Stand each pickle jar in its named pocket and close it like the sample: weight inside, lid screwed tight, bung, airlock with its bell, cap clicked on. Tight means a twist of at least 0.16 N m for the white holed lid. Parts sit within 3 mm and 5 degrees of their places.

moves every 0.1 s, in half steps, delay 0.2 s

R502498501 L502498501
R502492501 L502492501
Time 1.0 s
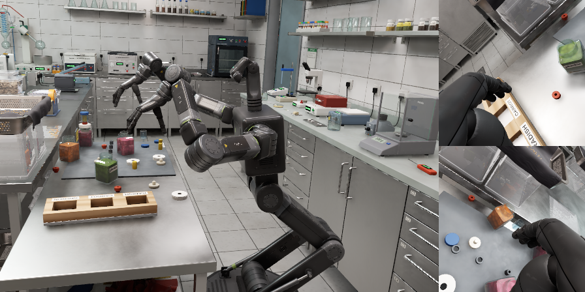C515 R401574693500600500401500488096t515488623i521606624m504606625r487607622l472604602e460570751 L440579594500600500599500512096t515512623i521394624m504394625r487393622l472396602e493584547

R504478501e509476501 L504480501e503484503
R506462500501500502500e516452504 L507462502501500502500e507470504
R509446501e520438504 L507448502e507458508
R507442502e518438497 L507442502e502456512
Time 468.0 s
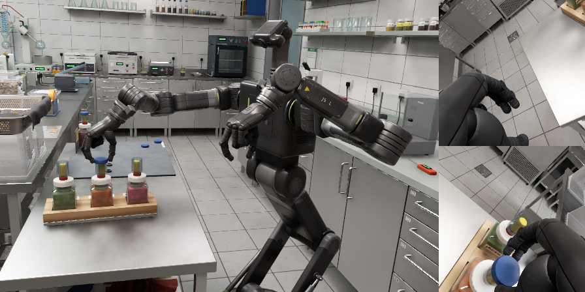C515 R409594553499600498406498467040t514515624i524570625m507571626r490543556l478542551e445562639 L517568494500600499595500532037t515479625i524427625m507427625r490460566l479461559e610555494

Rt501494500r500499503l501498506
Rt501499500r500499506l500500504
Ri500502500l500500502
Rt500502500r500499505l500500502
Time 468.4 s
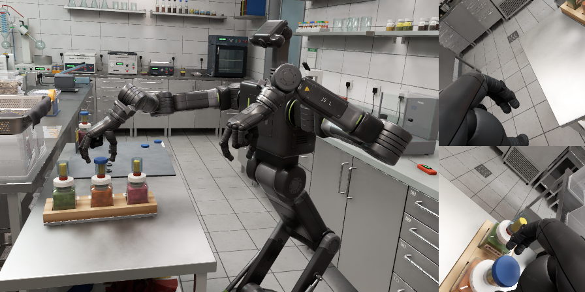C515 R409594553499600498406498467060t515508625i524582625m507583626r490541560l478540555e445563639 L517568494500600499595500532037t515479625i524427625m507427625r490460566l479461559e610555494

Rr500500502
Rr500500502
R501496504l501500501
R501488504l501500501
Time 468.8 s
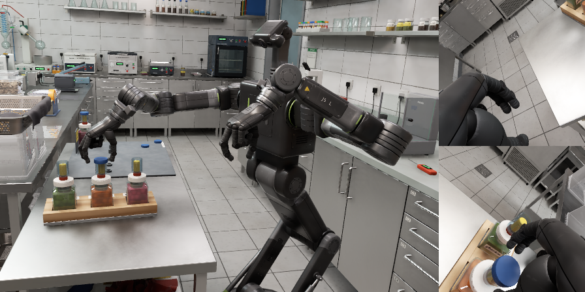C515 R409594553499600498406498467059t515510624i524583625m507584626r490540565l478540557e445563639 L517568494500600499595500532037t515479625i524427625m507427625r490460566l479461559e610555494

R501474502
R501456502l500500501
R501450504
R501462504l500499501
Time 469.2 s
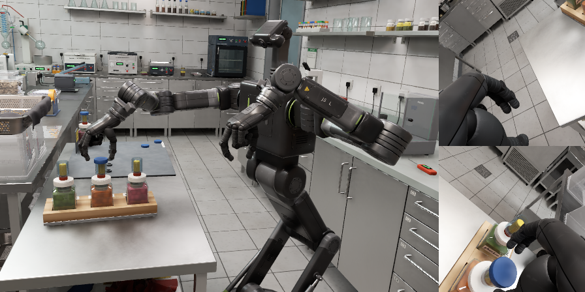C515 R409592553499600498406498467059t515510624i524583625m507584626r490540566l479540558e445561639 L517568494500600499595500532037t515479625i524427625m507427625r490460566l479461559e610555494

hold
hold
hold
hold
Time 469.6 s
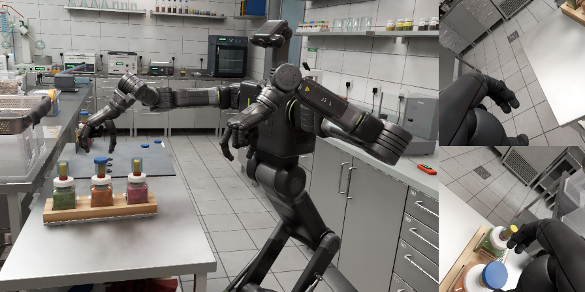C515 R409585553499600498406498467059t515510624i524583625m507584626r490540566l478539559e445558638 L517568494500600499595500532037t515479625i524427625m507427625r490460566l479461559e610555494

hold
hold
hold
hold
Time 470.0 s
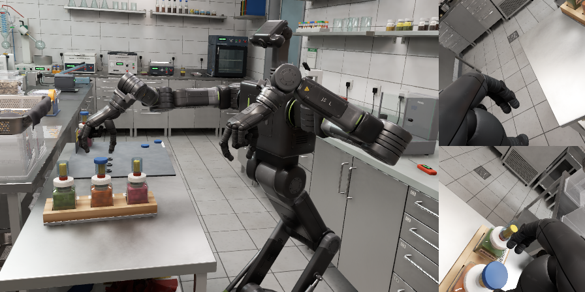C515 R409585553499600498406498467059t515510624i524583625m507584626r490540566l478539559e445558638 L517568494500600499595500532037t515479625i524427625m507427625r490460566l479461559e610555494

hold
hold
hold
hold
